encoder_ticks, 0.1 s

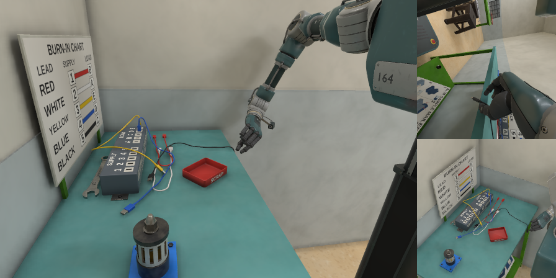R joints 65 101 -131 95 9 55 -22, 244 -402 821, 66 20 -72, -11 98 18, 11, tips 15 28 124, 15 65 125, 6 44 75, -10 40 66, -22 39 60. Torso joints 738. Base. Camera 516 367 1194, -17 -91 -39, -98 17 4
2784,3195,560,3127,2155,2670,1797,11,15,28,124,15,65,125,6,44,75,-10,40,66,-22,39,60,738,0,0,2048

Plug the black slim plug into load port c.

2796,3179,524,3119,2208,2676,1751,9,15,30,124,15,63,125,6,43,75,-10,40,66,-21,39,60,738,0,0,2048
